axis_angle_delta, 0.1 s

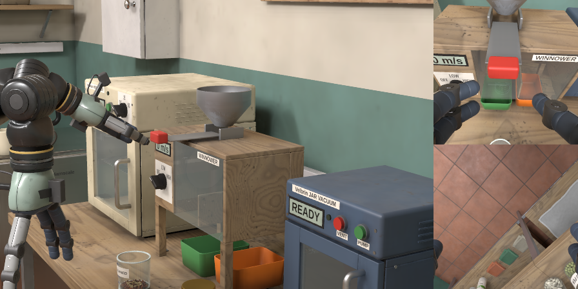R 682 -170 1082, 0 0 -100, 0 100 0, 126, tips 0 -75 146, 12 74 147, -12 74 147. L 643 313 1181, 61 59 -52, 70 -72 0, 53, tips 0 36 146, 12 -35 147, -12 -35 147. Camera 1187 -1049 1465, -26 95 -20, 96 26 0

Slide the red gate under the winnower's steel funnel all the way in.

right position: 0.0 0.0 0.0
left position: 0.0 0.1 0.1; rotation: 0.59 -0.70 0.40 0.9; gripper: 5.4; thumb: 0.0 0.0 0.0; index: 0.0 0.0 0.0; middle: 0.0 0.0 0.0
